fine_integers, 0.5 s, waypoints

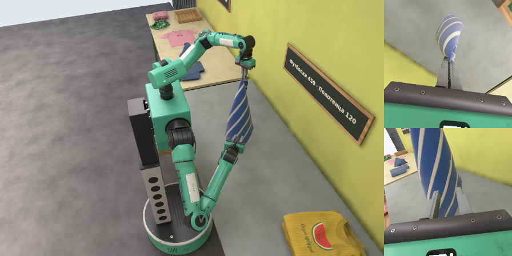R 433 -131 1116, 55 81 -19, 83 -56 -1, 32. L 527 70 1404, 1 0 -100, -52 86 -1, 2. Base. Camera -39 -1236 2297, 13 73 -68, 97 -23 -6
43296,-13098,111596,-18086,-9494,-14933,3166,52710,6960,140420,-8388,30213,-62,191,0,0,0

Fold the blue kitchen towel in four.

45371,-10892,112944,-18509,-9728,-14565,3166,52730,6962,140476,-2961,31236,-45,0,3,-1,2
